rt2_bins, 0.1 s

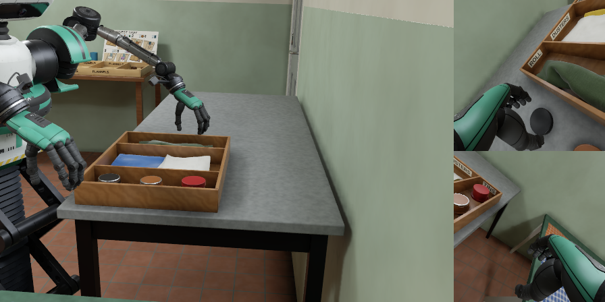R 443 -221 990, 1 1 -100, 94 33 1, 63, tips 15 8 125, 21 86 126, 3 86 125, -12 86 122, -27 88 109. L 327 505 897, 0 0 -100, -100 2 0, 68, tips 15 -6 124, 21 -89 125, 4 -89 125, -13 -90 122, -27 -92 108. Base. Camera 1070 -822 1325, -39 86 -32, 91 42 3

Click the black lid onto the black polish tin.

0 128 128 128 128 128 128 87 128 128 128 128 128 128 128 128 128 128 128 128 128 128 128 129 128 123 128 128 128 71 128 128 128 128 128 128 128 128 128 128 128 128 128 128 128 128 128 128
